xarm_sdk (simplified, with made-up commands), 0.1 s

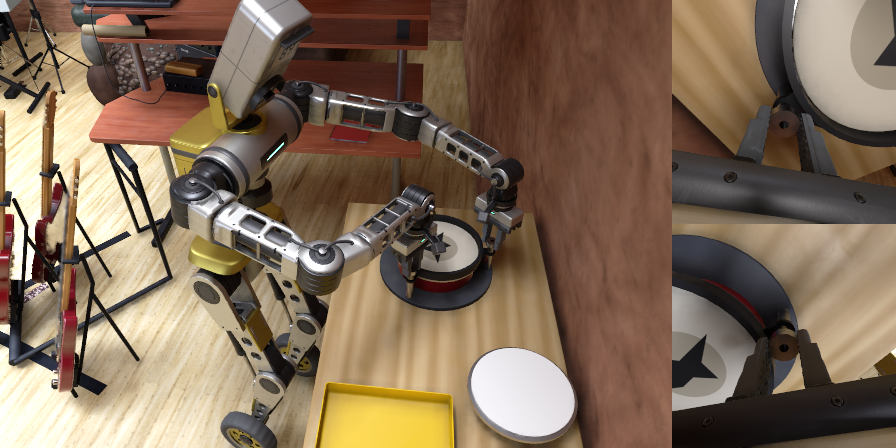R 446 26 113, 0 0 -100, -36 -93 0, 27. L 602 197 112, 0 0 -100, -87 48 -1, 28. Base. Camera 691 -867 1060, -34 67 -66, 91 42 -3
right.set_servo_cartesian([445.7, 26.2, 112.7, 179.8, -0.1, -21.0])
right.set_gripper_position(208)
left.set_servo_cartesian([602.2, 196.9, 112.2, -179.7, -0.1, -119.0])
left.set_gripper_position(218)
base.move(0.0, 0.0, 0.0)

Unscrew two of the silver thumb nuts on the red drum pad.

right.set_servo_cartesian([445.6, 26.1, 112.4, 179.8, -0.1, 6.9])
right.set_gripper_position(139)
left.set_servo_cartesian([602.1, 197.1, 112.1, -180.3, -0.5, -90.9])
left.set_gripper_position(139)
